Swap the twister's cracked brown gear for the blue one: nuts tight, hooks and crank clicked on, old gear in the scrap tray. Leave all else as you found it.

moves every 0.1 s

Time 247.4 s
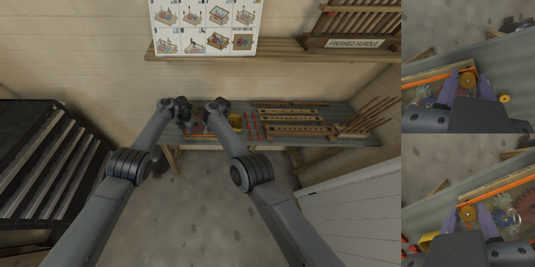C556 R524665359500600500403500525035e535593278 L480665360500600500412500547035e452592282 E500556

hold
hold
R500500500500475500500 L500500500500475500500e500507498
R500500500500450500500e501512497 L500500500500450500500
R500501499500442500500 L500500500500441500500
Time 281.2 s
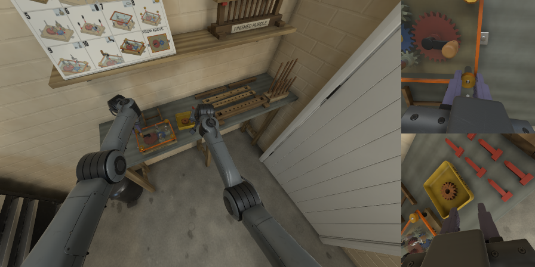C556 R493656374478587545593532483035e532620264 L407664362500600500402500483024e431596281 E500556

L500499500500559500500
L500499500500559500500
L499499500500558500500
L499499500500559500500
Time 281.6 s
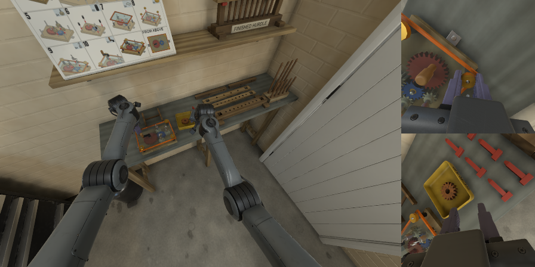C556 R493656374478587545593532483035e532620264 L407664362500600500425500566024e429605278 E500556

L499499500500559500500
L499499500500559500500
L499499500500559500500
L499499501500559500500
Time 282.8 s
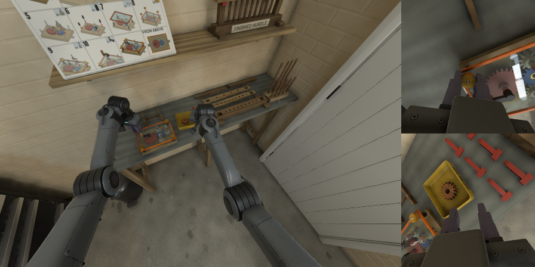C556 R493656374478587545593532483035e532620264 L407664362500600500596500473024e420609274 E500556

L500499501500559500500
L500499501500559500500
L500499501500559499500
L500499501500559499500
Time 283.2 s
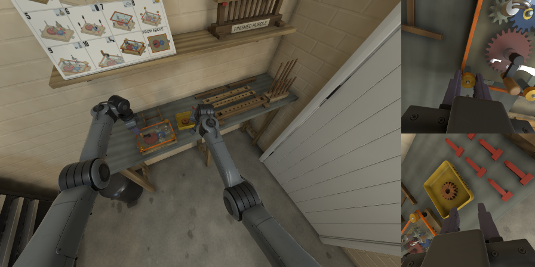C556 R493656374478587545593532483035e532620264 L407664362500600500539500408024e416599277 E500556

L500499501500559499500
L500499501500558500500
L500499500500558500500e500494502
L500499500500559500500e500500500
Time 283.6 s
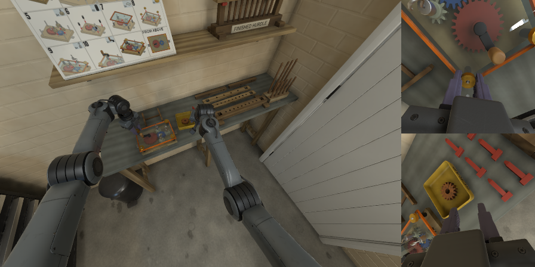C556 R493656374478587545593532483035e532620264 L407664362500600500453500412024e415593279 E500556

L500499500500560500500e500500500
L500499500500559499500e499499500
L500499500500556499511
L500499500500541500500e500499500
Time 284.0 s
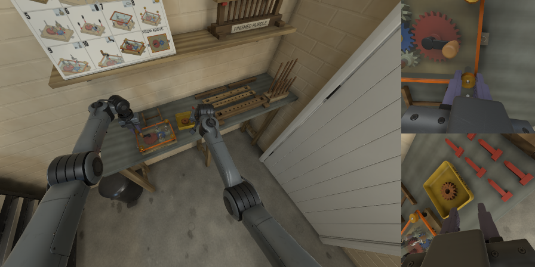C556 R493656374478587545593532483035e532620264 L407664362500600500402500481024e415592279 E500556

L500499500500524500500e500505498
L500499500500511500500
hold
hold
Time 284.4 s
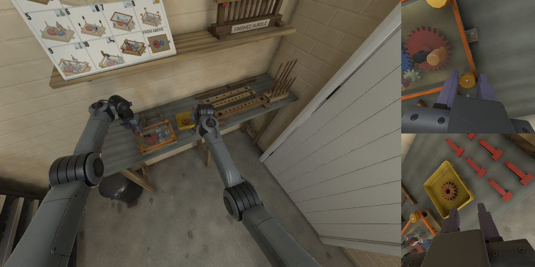C556 R493656374478587545593532483035e532620264 L407665362500600500400500503035e415594279 E500556

hold
hold
L500500500500475500500
L500500500500450500500
L500500500500441500500e503520494
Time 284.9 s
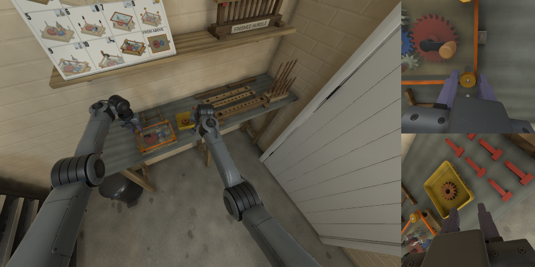C556 R493656374478587545593532483035e532620264 L407664362500600500406500467035e415596278 E500556

L500500500500441500500
L500501499500441500500
L500500500500441500500
L500500500500441500500
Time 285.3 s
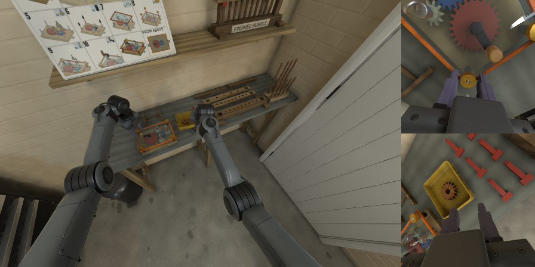C556 R493656374478587545593532483035e532620264 L407664362500600500468500405035e418605276 E500556

L500500500500441500500
L500501500500442500500
L500501500500442500500
L500500500499442500500
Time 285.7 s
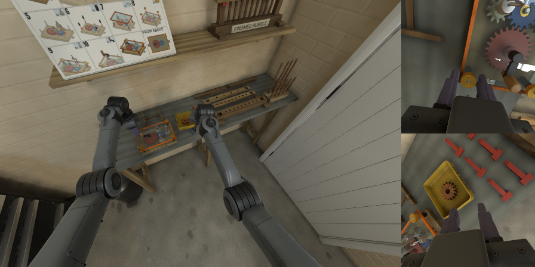C556 R493656374478587545593532483035e532620264 L407664362501600501554500416035e422612273 E500556

L500500500499442500500
L500499501500441501500
L500500500500441501500
L500500500500442500500
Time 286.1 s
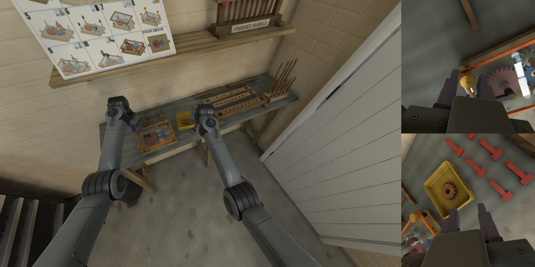C556 R493656374478587545593532483035e532620264 L407664362500600500600500490035e425613273 E500556

L500500500500442500500
L500500500500442500500e507488508
L500500500499441500500
L500499500499441500500
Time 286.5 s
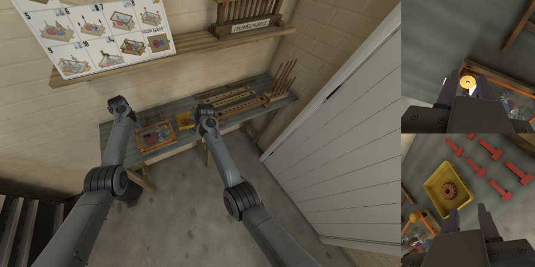C556 R493656374478587545593532483035e532620264 L407664362501600500570499572035e428608276 E500556

L500499500500442501500
L500500500500442501500
L500500500500441500500
L500500500500441500500
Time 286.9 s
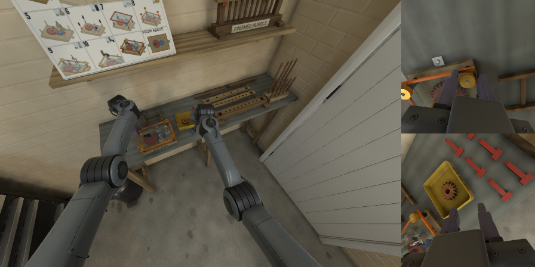C556 R493656374478587545593532483035e532620264 L407664362500600501487499599035e430598281 E500556

L500500500499442500500
L500500500499442500500e499490503
L499499500500441500500e500499500
L500500500500441500500e500503499
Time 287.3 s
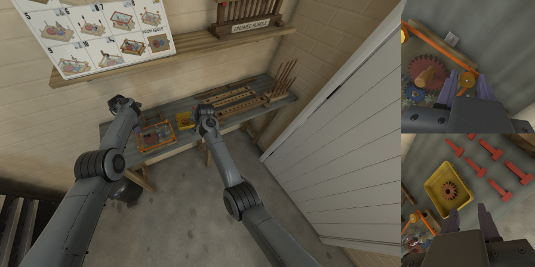C556 R493656374478587545593532483035e532620264 L407664362500600500415500552035e430593282 E500556

L500500501500441500500
L500501500500441500500e500501500
L500500500500444500480
L500500500500459500500
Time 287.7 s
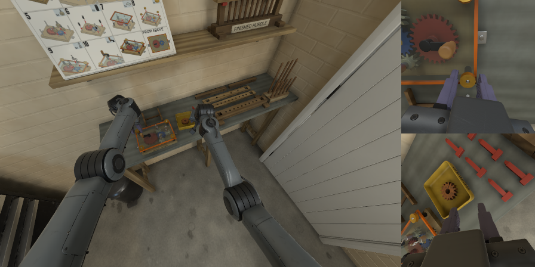C556 R493656374478587545593532483035e532620264 L407664362501600500405501468035e430593282 E500556

L500499501500477501500
L500500500500490501500
L500501499500497500500
hold
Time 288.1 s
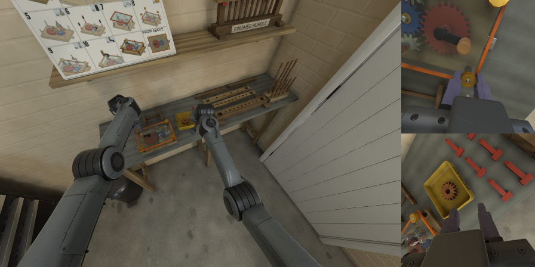C556 R493656374478587545593532483035e532620264 L407664362500600500415500448025e430591283 E500556

hold
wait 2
L500500500500525499500e500508498
L500500500500550499500
L500500500500558500500
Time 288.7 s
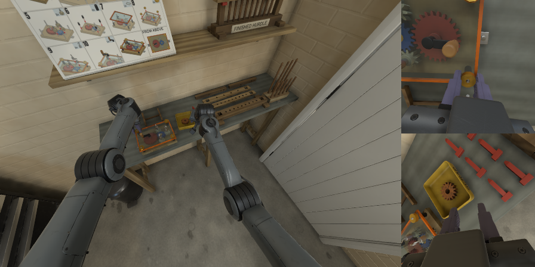C556 R493656374478587545593532483035e532620264 L407664362500600500402500482025e430594282 E500556

L500500499500559500500e498521493
L500501499500559500500
L499501500500559500500
L499501500500559500500
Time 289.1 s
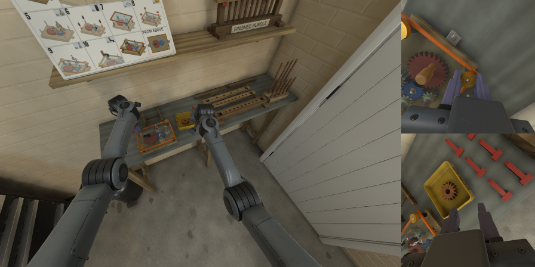C556 R493656374478587545593532483035e532620264 L407664362500600500425500566025e429603279 E500556

L499501500500559500500
L498501500500559500500
L498501500500559500500
L498501500500559500500
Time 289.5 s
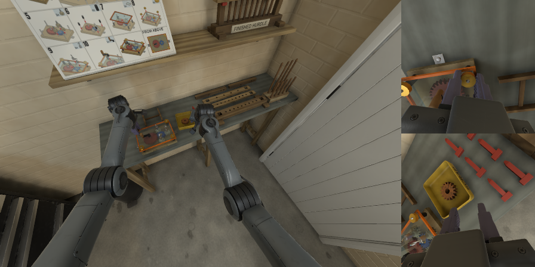C556 R493656374478587545593532483035e532620264 L407664362501600500505500600025e427610275 E500556

L498501501501559500500
L498501501501559500500
L498501501501559500500
L498501502501559500500
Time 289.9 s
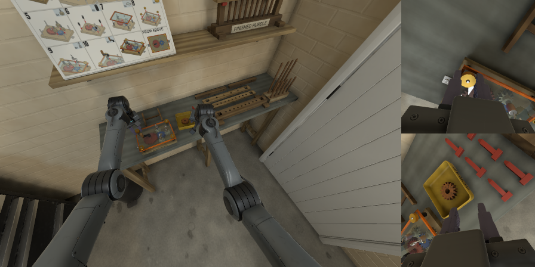C556 R493656374478587545593532483035e532620264 L407664362500600499581500558025e424613273 E500556

L499501502501559500500
L499501502501559500500
L499501502501559499500
L499501502501559499500e488483506
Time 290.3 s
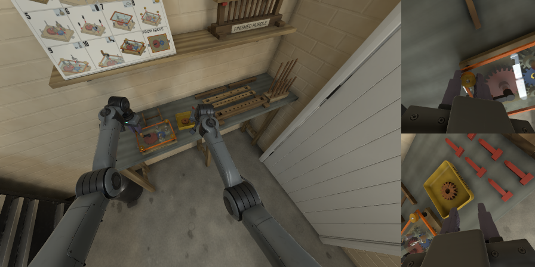C556 R493656374478587545593532483035e532620264 L407664362500600499596500473025e421610274 E500556

L500501502501559499500
L500501502501559500500
L500501502501559500500
L501501501500559500500
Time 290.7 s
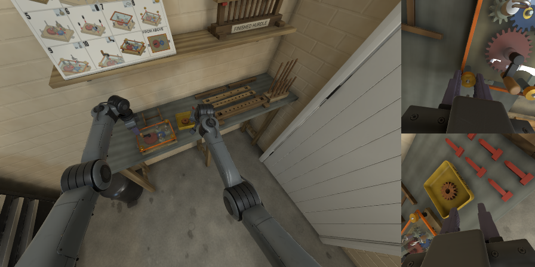C556 R493656374478587545593532483035e532620264 L406664362500600500539500408025e416601277 E500556

L501501501500559499500
L501501501500559499500
L501501500500559500500
L501501500500559500500e500499500
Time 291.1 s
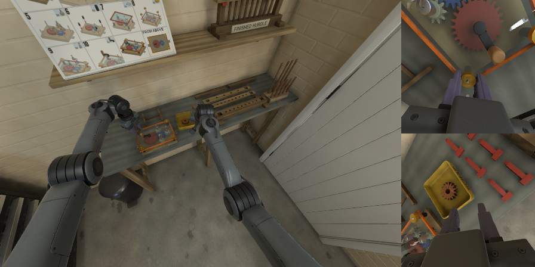C556 R493656374478587545593532483035e532620264 L406664362500600500452500412025e415593279 E500556

L501501500500559500500
L501501500500559499500e500503499
L500501500500556499510
L500501499500541500500
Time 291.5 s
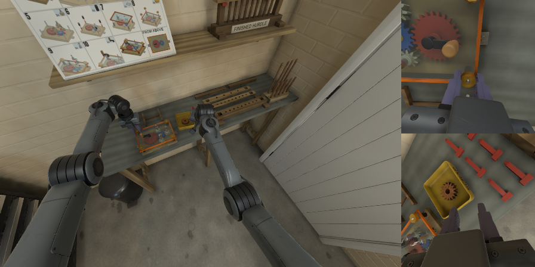C556 R493656374478587545593532483035e532620264 L407665362500600500402500481025e415593279 E500556

L500501499500523500500
L500501499500510499500
hold
hold
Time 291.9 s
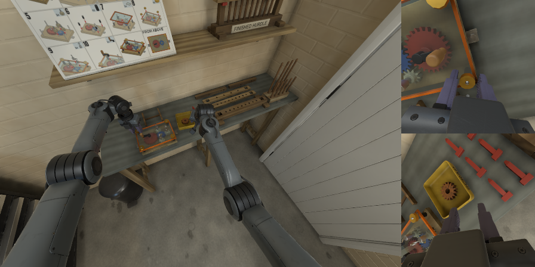C556 R493656374478587545593532483035e532620264 L407665362500600500400500503035e415592279 E500556

hold
hold
hold
L500499501500475501500
L500500500500450501500
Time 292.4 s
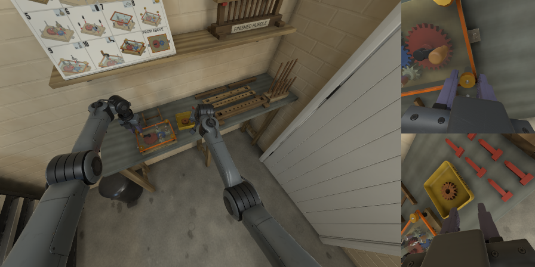C556 R493656374478587545593532483035e532620264 L407665362500600500401500487035e415592279 E500556

L500501500500442500500e502516496
L500501499500442500500
L500500500500441500500
L500500500500441500500
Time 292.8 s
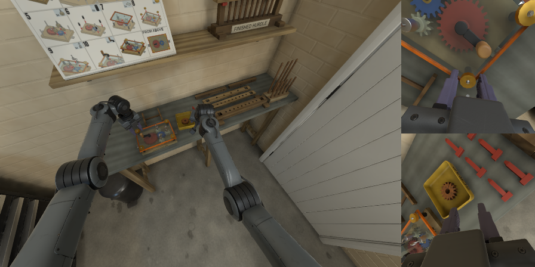C556 R493656374478587545593532483035e532620264 L407665362500600500447500415035e416600277 E500556

L500500500500441500500
L500501500500441500500
L500500500500442500500
L500500500499442500500
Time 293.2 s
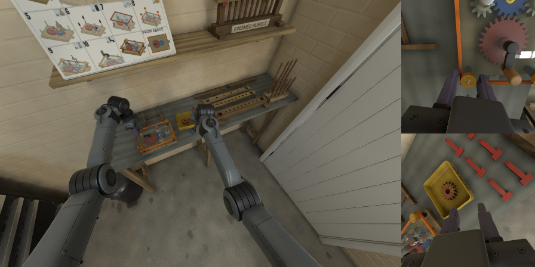C556 R493656374478587545593532483035e532620264 L407665362500600500534500406035e420608275 E500556

L500500500499441500500
L500500500500441501500
L500501500500442501500
L500500500500442500500
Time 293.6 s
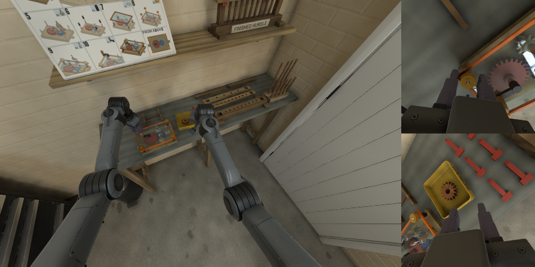C556 R493656374478587545593532483035e532620264 L407665362500600500595500468035e423612273 E500556

L500499500500442500500
L500500500500442500500
L500501500500442500500
L500500500499441500500
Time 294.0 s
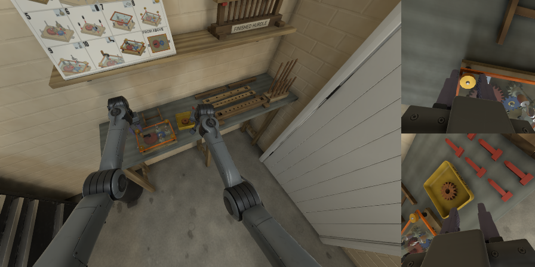C556 R493656374478587545593532483035e532620264 L407665362501600501584499554035e426612274 E500556

L500500500499441500500
L500499501500442501500
L500500500500442501500e508479511
L500500500500442500500
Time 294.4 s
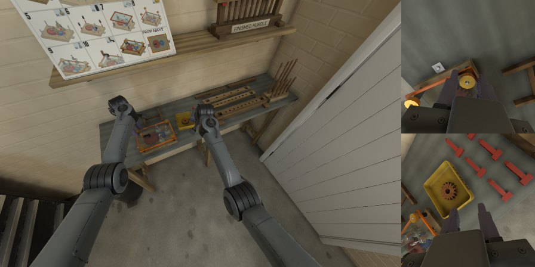C556 R493656374478587545593532483035e532620264 L407665362500600500510500599035e429605278 E500556

L500499500500441500500
L500500500499441500500
L500500500499442500500
L500499500500442500500e500487504
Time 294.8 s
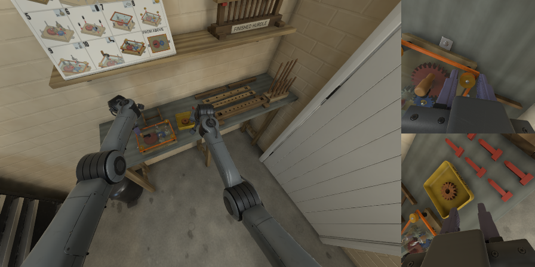C556 R493656374478587545593532483035e532620264 L407665362501600500429500570035e430594282 E500556

L500500500500442500500e501500500
L500501500499441500500e500500500
L499500500499441500500e500500500
L499499500500444501480
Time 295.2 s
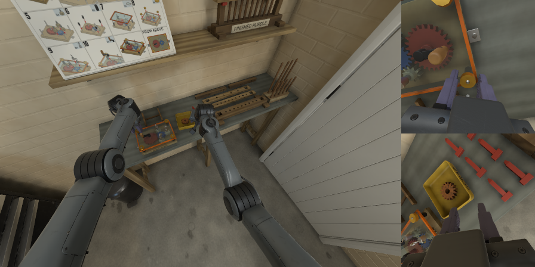C556 R493656374478587545593532483035e532620264 L407664362501600500401501488035e430593282 E500556

L500500500500459501500
L501500500500476500500
L500500500500490500500
L500500500500497500500
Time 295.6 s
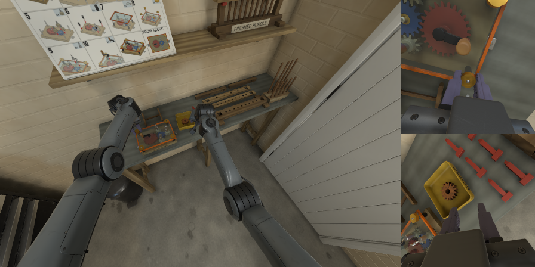C556 R493656374478587545593532483035e532620264 L407664362500600500414500448025e430591283 E500556

hold
hold
hold
hold
L500500500500525500500
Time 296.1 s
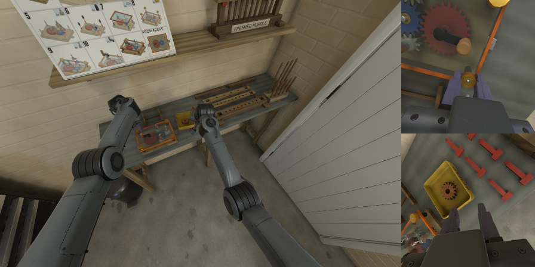C556 R493656374478587545593532483035e532620264 L407664362500600500412500452025e430591283 E500556

L500500500500550500500
L500500500500559500500e500517495
L500500500500559500500
L500500500500559500500
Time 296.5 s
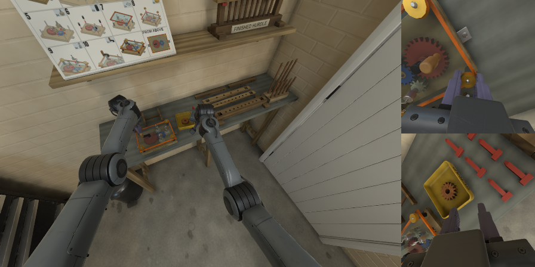C556 R493656374478587545593532483035e532620264 L407665362500600500407500537025e430598281 E500556

L499500500500559500500
L499500500500559500500
L499500500500559500500
L499500500500559499500
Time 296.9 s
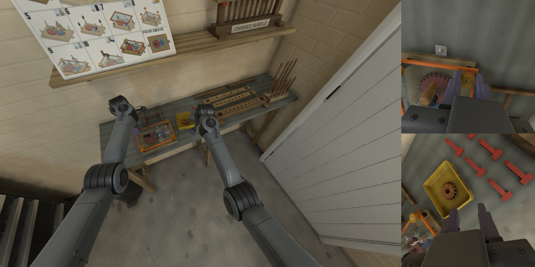C556 R493656374478587545593532483035e532620264 L407665362500600500472500596025e428607277 E500556

L499500500500559500500
L499500500500559500500
L499500501500559500500
L499500501500558500500
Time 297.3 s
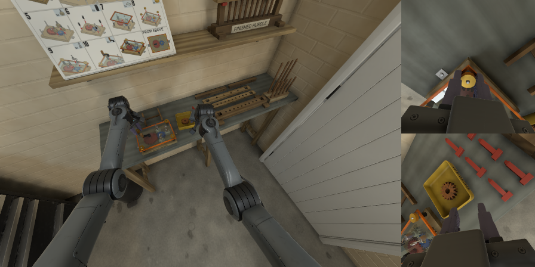C556 R493656374478587545593532483035e532620264 L407665362500600500557500582024e426612274 E500556

L499500501501559500500
L499500501500559499500
L499500501500559499500
L499499501501559500500
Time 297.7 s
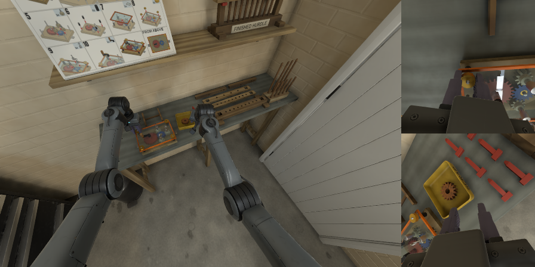C556 R493656374478587545593532483035e532620264 L407665362500600500600500506024e423612273 E500556

L499499501501558500500
L500499501500558500500
L500499501500559499500
L500499501500559499500
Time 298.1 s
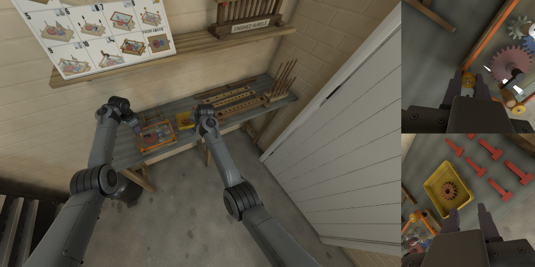C556 R493656374478587545593532483035e532620264 L407665362500600500567500426024e419608275 E500556

L500499501500559500500
L500499501500559500500
L500499501500559499500
L500499501500559499500
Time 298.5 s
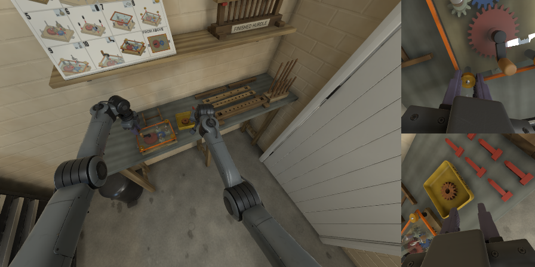C556 R493656374478587545593532483035e532620264 L407665362500600500484500401024e416598278 E500556

L500499500500559500500
L500499500501559500500e499494502
L500499500500560500500e500497501
L500499500500562500500e500500500
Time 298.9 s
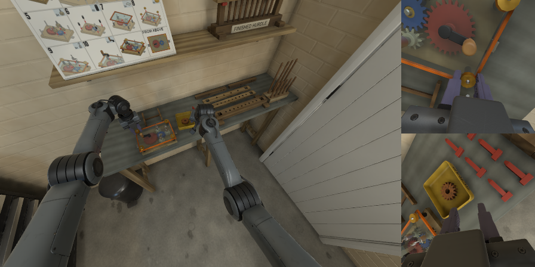C556 R493656374478587545593532483035e532620264 L407665362500600500414500450026e415593279 E500556

L500499500500558500500e500499500
L500500500500542500500
L500500500500525500500
L500500500500513500500
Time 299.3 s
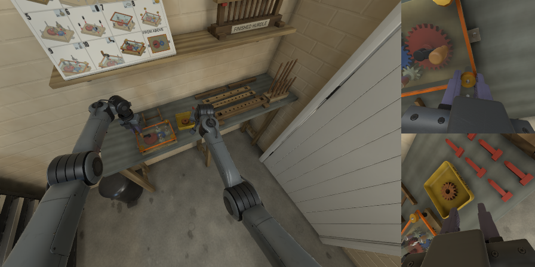C556 R493656374478587545593532483035e532620264 L407665362500600500400500501026e415593279 E500556

hold
hold
L500500499500513500500
L499500499500524500500
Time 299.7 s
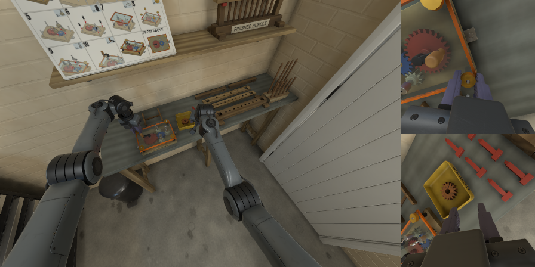C556 R493656374478587545593532483035e532620264 L407665362500600500401500515026e415592279 E500556

L499500500500518500500
hold
hold
L499500500500501500510
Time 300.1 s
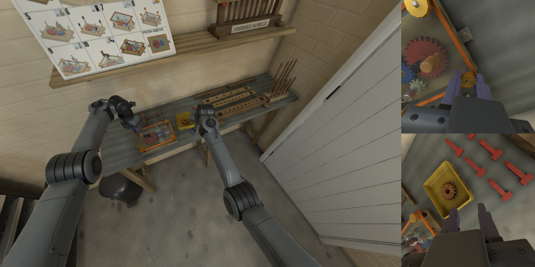C556 R493656374478587545593532483035e532620264 L407665362500600500403500525025e415591280 E500556

hold
hold
hold
hold
